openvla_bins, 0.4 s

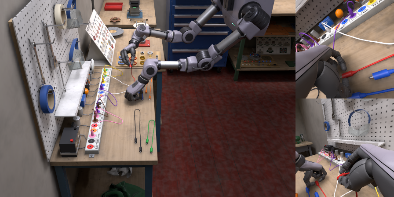R -108 -215 1854, 17 96 -24, -83 1 -56, 3, tips 15 36 124, 21 55 125, 5 54 125, -12 43 56, -28 40 51. L -76 13 1767, 8 83 56, 97 -20 15, 8, tips 16 -30 108, 22 -63 110, 5 -44 74, -11 -40 66, -27 -38 59. Base. Camera 1000, 0 -83 -56

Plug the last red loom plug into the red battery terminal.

128 128 128 128 128 128 0 128 128 128 128 128 128 128 128 128 128 128 128 128 128 128 128 128 129 128 128 128 1 128 127 128 128 132 128 128 128 128 128 128 128 128 128 128 128 128 128
